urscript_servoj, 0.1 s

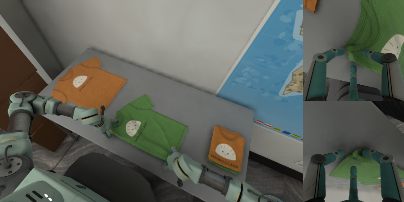R joints 72 51 -106 134 -159 80 159, 381 -174 29, 27 18 -95, -5 98 17, 52, tips 0 -34 146, 29 17 147, -29 17 146. L joints 59 55 -87 132 -155 91 21, 379 214 26, 20 -10 -97, 84 -49 23, 52, tips 0 35 147, 30 -17 146, -29 -17 146. Torso joints 330. Base. Camera 160 -128 888, 49 21 -85, 43 -90 3
servoj([1.2530, 0.8909, -1.8418, 2.3380, -2.7742, 1.3879, 2.7710]) # right
rq_move(161) # right
set_thumb([0.000, -0.034, 0.146]) # right
set_index([0.029, 0.017, 0.147]) # right
set_middle([-0.029, 0.017, 0.146]) # right
servoj([1.0349, 0.9684, -1.5215, 2.2959, -2.7135, 1.5899, 0.3726]) # left
rq_move(161) # left
set_thumb([0.000, 0.035, 0.147]) # left
set_index([0.030, -0.017, 0.146]) # left
set_middle([-0.029, -0.017, 0.146]) # left
set_torso([0.330])
set_base([0.000, 0.000, 0.0000])

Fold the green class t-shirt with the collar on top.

servoj([1.2641, 0.8880, -1.8396, 2.3460, -2.7626, 1.4054, 2.7707]) # right
rq_move(159) # right
set_thumb([0.000, -0.035, 0.146]) # right
set_index([0.030, 0.018, 0.147]) # right
set_middle([-0.030, 0.017, 0.147]) # right
servoj([1.0420, 0.9706, -1.5198, 2.3068, -2.7106, 1.5998, 0.3738]) # left
set_middle([-0.030, -0.017, 0.146]) # left
set_base([0.000, 0.000, -0.0002])
